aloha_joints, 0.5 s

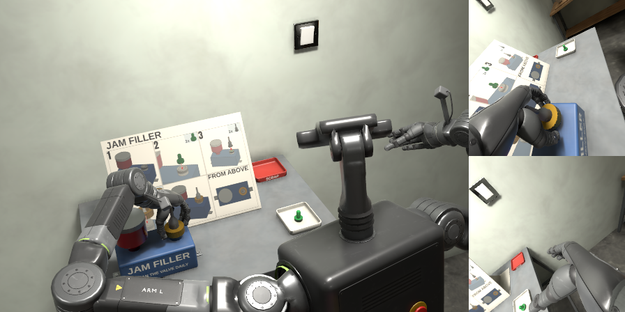R joints -4 64 74 140 90 -93 106, 349 -362 242, 57 67 -47, 63 -73 -27, 96, tips 15 -12 123, 21 106 124, 4 106 125, -13 107 122, -28 104 102. L joints 119 63 -98 102 117 -64 -31, 494 232 113, 0 1 -100, -39 92 1, 57, tips 15 -11 125, 24 -83 126, 6 -83 125, -10 -40 66, -21 -39 60. Torso joints 170. Base. Camera -510 521 955, 77 -37 -53, -47 -88 -7
[2.074, 1.100, -1.704, 1.783, 2.049, -1.125, -0.537, 0.60, 0.015, -0.011, 0.125, 0.024, -0.083, 0.126, 0.006, -0.083, 0.125, -0.010, -0.040, 0.066, -0.021, -0.039, 0.060, -0.070, 1.117, 1.284, 2.436, 1.572, -1.631, 1.858, 1.00, 0.015, -0.012, 0.123, 0.021, 0.106, 0.124, 0.004, 0.106, 0.125, -0.013, 0.107, 0.122, -0.028, 0.104, 0.102, 0.170, 0.000, 0.000, 0.000]

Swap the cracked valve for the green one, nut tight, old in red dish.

[1.944, 0.795, -1.599, 1.335, 2.324, -1.741, -1.576, 0.59, 0.015, -0.011, 0.125, 0.024, -0.084, 0.126, 0.006, -0.083, 0.126, -0.010, -0.040, 0.066, -0.021, -0.039, 0.060, -0.069, 1.118, 1.286, 2.435, 1.574, -1.632, 1.858, 1.00, 0.015, -0.012, 0.123, 0.021, 0.106, 0.124, 0.004, 0.106, 0.125, -0.013, 0.107, 0.122, -0.028, 0.104, 0.102, 0.170, 0.000, 0.000, 0.000]
